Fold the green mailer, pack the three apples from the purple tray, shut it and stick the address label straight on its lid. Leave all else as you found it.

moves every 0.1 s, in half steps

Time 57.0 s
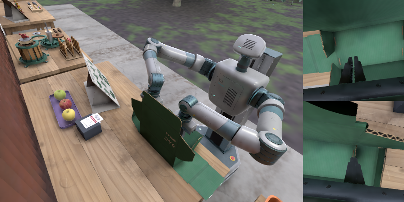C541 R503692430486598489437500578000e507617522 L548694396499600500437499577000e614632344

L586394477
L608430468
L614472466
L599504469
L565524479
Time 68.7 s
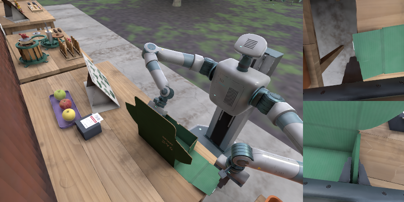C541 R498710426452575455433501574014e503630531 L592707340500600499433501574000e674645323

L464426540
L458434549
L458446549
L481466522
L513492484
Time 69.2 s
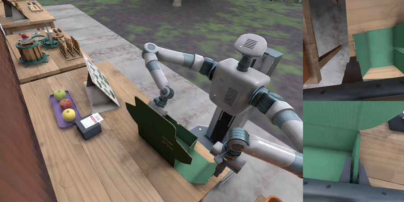C541 R498710426452575455433501574014e503630531 L586695347500600499433500574000e666639324

L542538451
L555578438e577540493
L542610451e559546495
L525614472e534542497
L508584490
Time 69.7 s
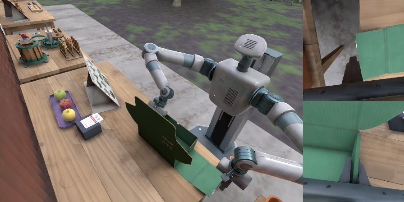C541 R498710426452575455433501574014e503630531 L594712338499600500433499574000e677646323

hold
hold
hold
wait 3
L496502501
hold
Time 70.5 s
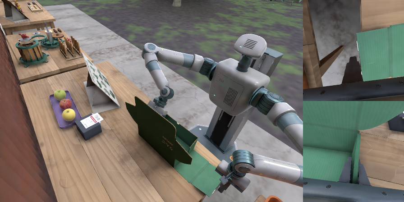C541 R498710426452575455433501574014e503630531 L594715337499600500433499574000e678648323

hold
L496500501
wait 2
L498500501
L498500504
L492498510
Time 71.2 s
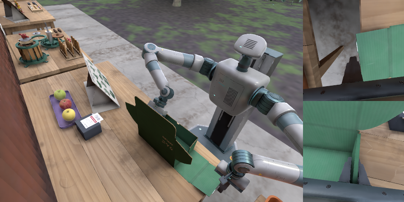C541 R498710426452575455433501574014e503630531 L594715338499600500433499574000e677648323

L486494519503500501500
L482482524513500508500
L480470525523500521500
L473452532534500530500
L464440543541500537500
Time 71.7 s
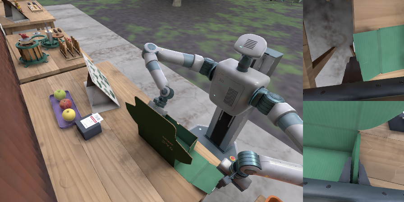C541 R498710426452575455433501574014e503630531 L590710342488598513434482573000e681648323

L449434557545500540500
L438440569544502538500
L435462572532502527500
L438486567e470500498
L456526550504500502500e460504497
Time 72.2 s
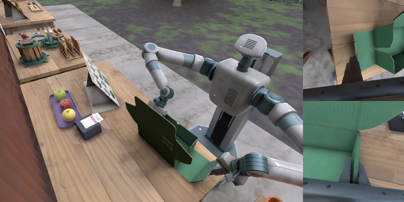C541 R498710426452575455433501574014e503630531 L579701354469589534440454566000e684650323

L473558532494500494500e465510497
L483572518489500490500e467518498
L492566510489500490500e468514499
L494538506491500494500e474506500
L494510506495500496500e486498500
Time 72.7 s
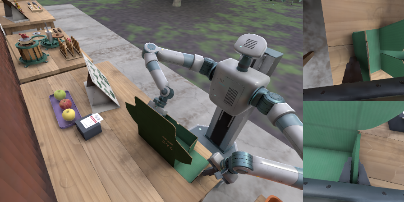C541 R498710426452575455433501574014e503630531 L577712357474592528438462568000e677652323

L491476508e488484500
L487448516e479476502
L477422527
L466410539500500500520
L457414547
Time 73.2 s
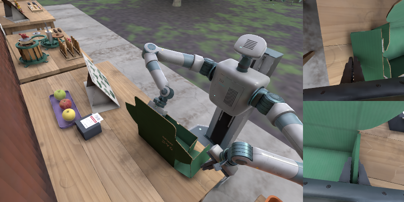C541 R498710426452575455433501574014e503631531 L573700360474593527438463569018e673647323

L453426552500500500540
L451446556499500498526
L449464560498500497519
L443482563495500496500
L440494568492500496500e406474521
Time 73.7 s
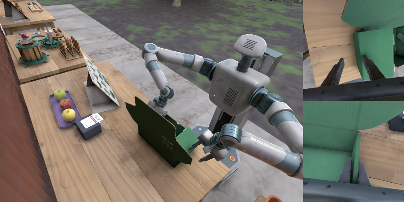C541 R498710426452575455433501574014e503631531 L563690372476593526437464569062e659641325

L433510573484500501500e404472525
L429524570472500509500e406470528
L431538548460500519500
L438544522448498527500
L448544491441494534500
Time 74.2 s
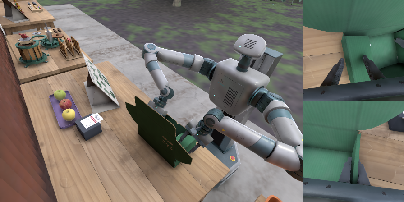C541 R498710426452575455433501574014e503630531 L550694382466594503439476576063e642636330

L460542471436490537488
L464550456435488536500
L469558446434484531479
L475562444442482524500
L485536462454484521490
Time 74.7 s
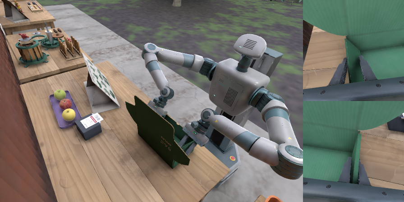C541 R498710426451575456434501575014e503630530 L544703374448577462436495577031e631638333

L501522473470486513482e462514515
L506526480e481510508
Le494508502
L504516488
hold
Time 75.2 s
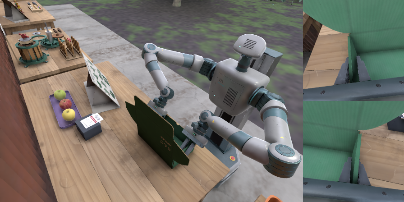C541 R498710426451575456434500575014e503630530 L544706372447570453433499574021e626640335

hold
hold
hold
hold
hold
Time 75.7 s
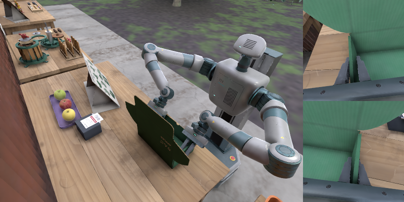C541 R498710426451575456434500575014e503630530 L544706372447570453433499574021e627640335

hold
hold
hold
R486516493490500511500 L501502497499500498495
R483504492490502511500 L499504496
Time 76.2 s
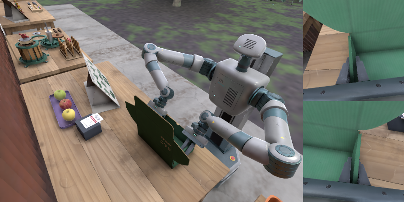C541 R498710426451575456434501575014e503630530 L544706372447570453433499574016e627640335

R482490490 L492514491499502498495
R483480492492502510495 L487526487500504500500
R488480496 L488536489499504498496
R494484499494500509497 L494542494
L495548496
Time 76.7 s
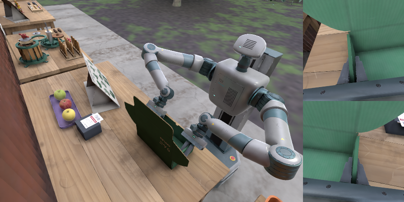C541 R496708425447573456435499576009e503630529 L543708370447571455435499576013e628641335

L494550494
R498496497495498503497 L493544493498500504496
hold
hold
L492540491494500506500
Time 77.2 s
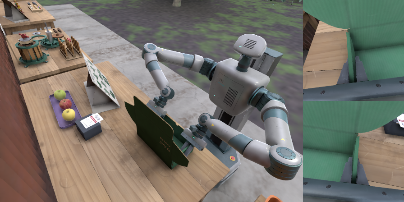C541 R496707425447572456435499576009e503630529 L543709371448573456435499576013e628642334

L492538491
hold
R499502498 L492530491
R499512498 L492516491
R499522498 L492500491e495500503
R499530498 L490486492
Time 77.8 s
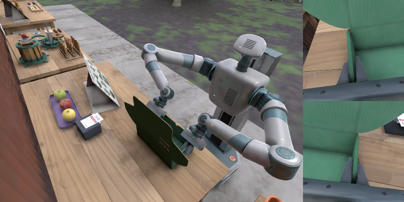C541 R495708425447572455435500576009e503631530 L543709371449574456435500576013e628642334

R499536498 L490478492
R500544500 L492480496493500507497
R500546500498498501500 L494488499494500506497
R500546500498498501505
R499542498
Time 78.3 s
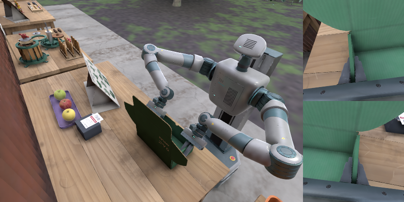C541 R495709425448573456436500577009e503631530 L543707370447572455435500576009e628640335

hold
hold
hold
hold
hold
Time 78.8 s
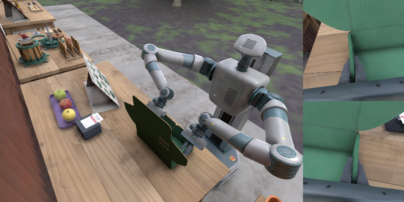C541 R496710425448574456436500577009e503631530 L543707370447572455435500576009e628640335

hold
hold
R497538495496498508508 L497506499
L497518499
L497528499
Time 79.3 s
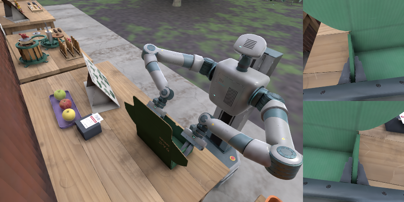C541 R496710425448574457435500576010e503631529 L543708370447572455435500576009e628641334

R497538495493498507500 L497534499
L497542499
R497540495 L497548499
R497540495493498507508 L497548499
L496546498496500505508
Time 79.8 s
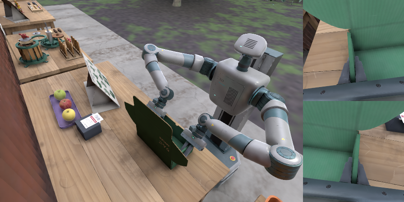C541 R496710425449574457436500576010e503632529 L543709370448573456435500576010e628642334

L495542496494500506500
L494540494
hold
hold
hold
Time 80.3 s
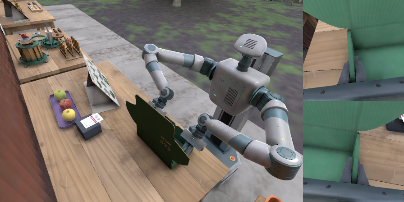C541 R496710425449575457436500576010e503631529 L543710371449575457435499576010e628643334

L491536494
hold
hold
hold
hold
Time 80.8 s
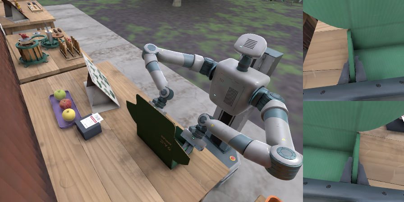C541 R496710425449575457436500576010e503631529 L543710371450575457435499576010e628643334

hold
hold
hold
hold
hold
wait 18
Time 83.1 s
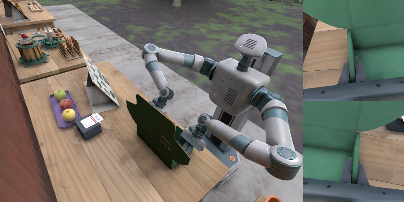C541 R496710425449575457436500576010e503631529 L543710371450575457435499576010e628643334

hold
hold
hold
hold
hold
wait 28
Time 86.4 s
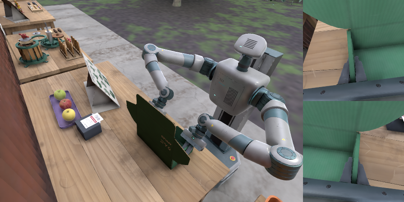C541 R496710425449575457436500576010e503631529 L543710371450575457435499576010e628643334

R494538494490498511510
R494538494490498511503
hold
hold
hold
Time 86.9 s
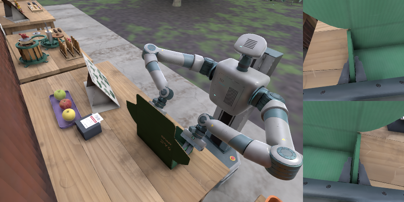C541 R496710425450574456434501575014e503632529 L543710371450575457435499576010e628643334

hold
R492538498
R492528498
R492514498492502510506e497516499
R492498498
R493482497
R493480497
R496486498496500508500
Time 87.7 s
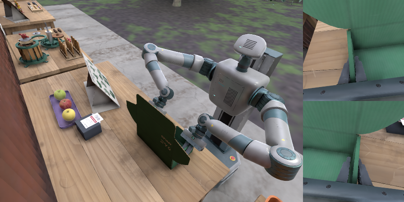C541 R496708425448572455435501576020e503630530 L543710371450575457435499576010e628643334

R498494501
hold
hold
hold
hold
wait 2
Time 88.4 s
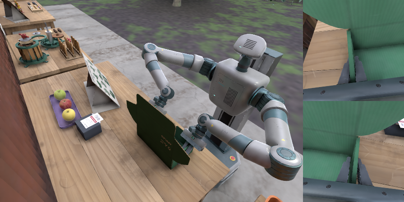C541 R495707425447571454435500576020e503630530 L543710371450575457435499576010e628642334

hold
R499504498
hold
hold
R497504499
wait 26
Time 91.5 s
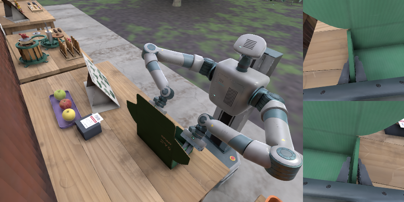C541 R495708425447571454435500576020e503631530 L543710371449575458435499576010e628642334

hold
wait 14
R499500498500500500519 L492534491489500512510
R496500498 L492534491489500512503
R496492501500502500500
R514458517504502495500
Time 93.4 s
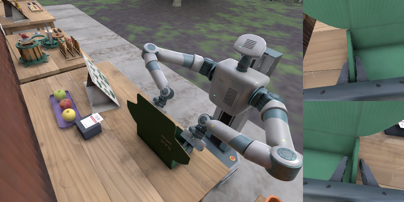C541 R495707425446571454435500576039e503631530 L543710371449575459436498577014e629643334

R539418537506502491500
R557388551508502487500
R562380555509506485503e536400544
R546380549508518480500
R526384536504532473506
